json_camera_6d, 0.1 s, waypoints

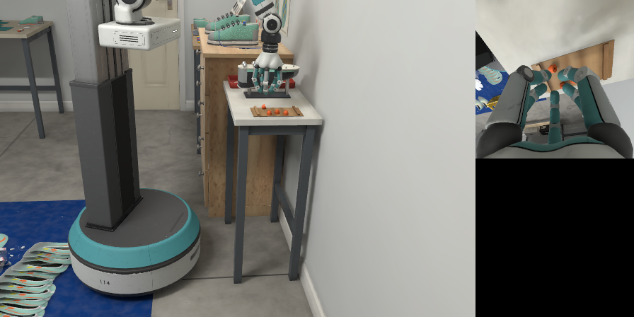R 115 -274 1674, -5 90 43, 41 41 -81, 30, tips 0 -23 147, 21 -7 147, 13 18 147, -13 19 147, -21 -7 147. Camera 1379, 3 -90 -43
{"arm": {"position": [0.115, -0.274, 1.674], "rotation": [0.910, -0.136, 0.392, 0.412, 0.413, -0.812], "gripper": 0.030, "thumb": [0.000, -0.023, 0.147], "index": [0.021, -0.007, 0.147], "middle": [0.013, 0.018, 0.147], "ring": [-0.013, 0.019, 0.147], "little": [-0.021, -0.007, 0.147]}}

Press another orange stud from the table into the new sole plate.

{"arm": {"position": [0.116, -0.270, 1.676], "rotation": [0.906, -0.111, 0.409, 0.416, 0.422, -0.806], "gripper": 0.030, "thumb": [0.000, -0.023, 0.147], "index": [0.022, -0.007, 0.147], "middle": [0.013, 0.018, 0.147], "ring": [-0.013, 0.018, 0.147], "little": [-0.021, -0.007, 0.147]}}
